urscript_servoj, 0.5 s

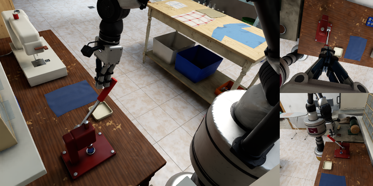R joints -36 34 95 11 46 -61, 438 345 352, 0 18 -98, 100 -1 0, 0. Torso joints 221. Camera -9 581 785, 53 -50 -69, -61 -78 10
servoj([-0.6335, 0.5858, 1.6569, 0.1999, 0.7989, -1.0638])
rq_move(255)
set_torso([0.221])

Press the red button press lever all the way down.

servoj([-0.5159, 0.6815, 1.8549, 0.2970, 0.5387, -1.2988])
